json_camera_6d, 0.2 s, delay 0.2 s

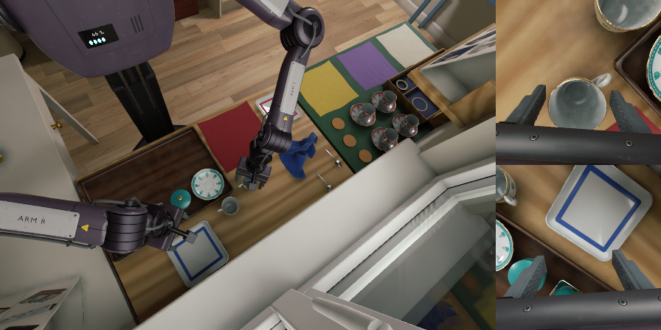R -209 200 709, 6 39 92, -28 89 -36, 84. L 4 64 885, -17 50 85, -95 -31 0, 81. Base. Camera 886, 12 -35 -93
{"right": {"position": [-0.209, 0.200, 0.709], "rotation": [0.958, 0.238, -0.159, -0.281, 0.888, -0.363], "gripper": 0.084}, "left": {"position": [0.004, 0.064, 0.885], "rotation": [-0.263, 0.811, -0.523, -0.950, -0.311, -0.004], "gripper": 0.081}, "base": [0.000, 0.000, 0.000]}

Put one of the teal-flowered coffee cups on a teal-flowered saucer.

{"right": {"position": [-0.209, 0.200, 0.709], "rotation": [0.958, 0.238, -0.160, -0.282, 0.888, -0.363], "gripper": 0.084}, "left": {"position": [0.004, 0.064, 0.885], "rotation": [-0.264, 0.815, -0.516, -0.951, -0.311, -0.003], "gripper": 0.048}, "base": [0.000, 0.000, 0.000]}
